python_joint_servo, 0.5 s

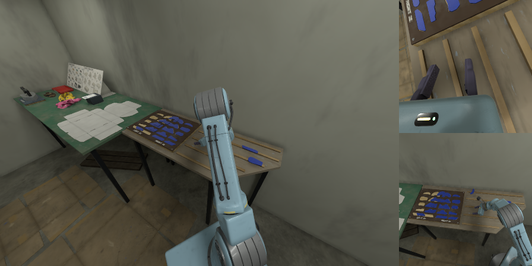R joints 6 37 -30 117 86 66 27, 590 -153 66, 72 33 -61, 39 -92 -5, 53. Torso joints 420. Head -26 38. Camera 17 147 621, 71 -35 -62, -44 -90 0
arm.servo_j([0.112, 0.651, -0.522, 2.047, 1.498, 1.160, 0.465])
arm.gripper.move(0.053)
torso.move(0.420)
head.move(-0.455, 0.663)

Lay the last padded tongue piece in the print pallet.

arm.servo_j([0.412, 0.624, -0.553, 2.105, 1.204, 1.342, 0.271])
